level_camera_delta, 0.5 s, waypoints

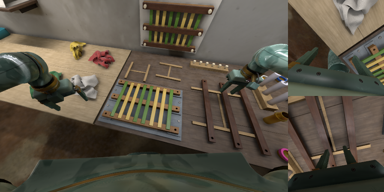R 453 423 305, -1 100 -1, -97 -1 24, 44. L -333 391 213, 0 100 0, 91 0 42, 110. Base. Camera 519, 0 84 54, 100 0 0

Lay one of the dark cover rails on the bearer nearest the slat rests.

R546515504500500499500 L500500500 B500500500
